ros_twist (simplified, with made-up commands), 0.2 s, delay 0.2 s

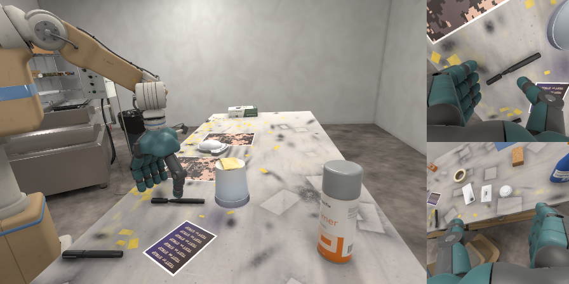R 649 -263 1159, 35 56 -75, 55 -77 -31, 156, tips 0 -96 181, 43 93 184, 14 93 184, -14 93 184, -43 93 184. L 287 441 1012, -3 -1 -100, 94 33 -3, 88, tips 0 59 180, 43 -55 184, 14 -55 184, -14 -55 184, -43 -55 184. Camera 916 263 1345, -82 47 -32, 52 85 -8

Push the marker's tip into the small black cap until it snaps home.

right_twist: {linear: {x: 0.000, y: 0.000, z: 0.000}, angular: {x: 0.00, y: 0.00, z: 0.00}}
right_gripper: {position: 0.156}
right_thumb: {thumb_x: 0.000, thumb_y: 0.000, thumb_z: 0.000}
right_index: {index_x: 0.000, index_y: 0.000, index_z: 0.000}
right_middle: {middle_x: 0.000, middle_y: 0.000, middle_z: 0.000}
right_ring: {ring_x: 0.000, ring_y: 0.000, ring_z: 0.000}
right_little: {little_x: 0.000, little_y: 0.000, little_z: 0.000}
left_twist: {linear: {x: 0.006, y: 0.011, z: 0.005}, angular: {x: -0.02, y: -0.03, z: 0.75}}
left_gripper: {position: 0.091}
left_thumb: {thumb_x: 0.000, thumb_y: 0.000, thumb_z: 0.000}
left_index: {index_x: 0.000, index_y: 0.000, index_z: 0.000}
left_middle: {middle_x: 0.000, middle_y: 0.000, middle_z: 0.000}
left_ring: {ring_x: 0.000, ring_y: 0.000, ring_z: 0.000}
left_little: {little_x: 0.000, little_y: 0.000, little_z: 0.000}
